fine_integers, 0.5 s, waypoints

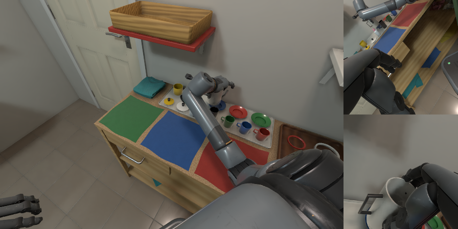R 526 -507 130, 17 -33 -93, 9 -93 35, 66, tips 22 5 124, 28 90 124, 6 84 124, -19 118 117. L 312 280 183, 1 0 -100, -17 99 0, 96, tips 17 13 122, 29 -106 123, 6 -107 125, -18 -107 121. Base. Head -28 48. Camera 120 -37 604, 59 -31 -74, -47 -88 0
52595,-50683,13037,27773,1642,2193,6572,2201,470,12369,2751,8992,12440,560,8392,12430,-1909,11822,11687,31182,27988,18309,-2625,31254,-21,9600,1689,1265,12196,2906,-10599,12349,560,-10691,12459,-1799,-10702,12099,0,0,0,-4899,8385

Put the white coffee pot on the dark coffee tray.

35820,-58840,14889,26405,9933,3772,5087,2383,3689,11954,2684,7861,12555,560,7111,12178,-1882,11830,11644,31151,28019,18279,-2625,31244,-16,9600,1684,1264,12196,2906,-10598,12349,560,-10690,12459,-1799,-10702,12099,0,0,0,-4881,8384
